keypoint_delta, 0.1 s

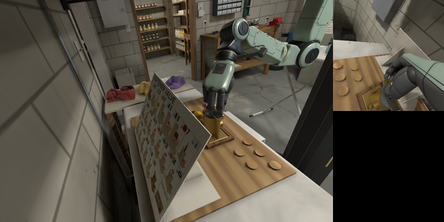R 149 310 445, -2 100 -2, -63 -3 -78, 19, tips 20 36 148, 30 73 149, 8 74 150, -13 51 68. Base. Camera 476, -7 55 83, 99 13 0

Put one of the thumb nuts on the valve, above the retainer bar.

R500507501491500488510501511t501512497i499495498m500493497r500500500 B500500500
